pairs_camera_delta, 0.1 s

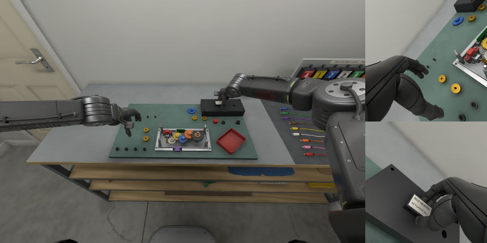R 204 -98 735, 0 66 75, 1 -75 66, 24, tips 12 22 104, 19 59 105, 5 59 105, -9 35 47, -18 35 43. L -195 19 558, -1 66 76, -19 74 -65, 67, tips 12 1 104, 20 -79 105, 6 -79 105, -8 -34 55, -18 -33 50. Base. Head 0 49. Camera 562, 0 -66 -75

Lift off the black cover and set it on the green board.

R: position x=+0 y=+0 z=-1 grip=-15 thumb thumb_x=+2 thumb_y=+21 thumb_z=-7 index index_x=-1 index_y=-11 index_z=-3 middle middle_x=+0 middle_y=-11 middle_z=-4 ring ring_x=+0 ring_y=+0 ring_z=+0 little little_x=+0 little_y=+0 little_z=+0 | L: position x=+0 y=+0 z=+0 grip=+1 thumb thumb_x=+0 thumb_y=+0 thumb_z=+0 index index_x=+0 index_y=+0 index_z=+0 middle middle_x=+0 middle_y=+0 middle_z=+0 ring ring_x=+0 ring_y=+0 ring_z=+0 little little_x=+0 little_y=+0 little_z=+0 | base forward=+0 left=+0 turn_left=+0.0 | head pan=-0.1 tilt=+0.0
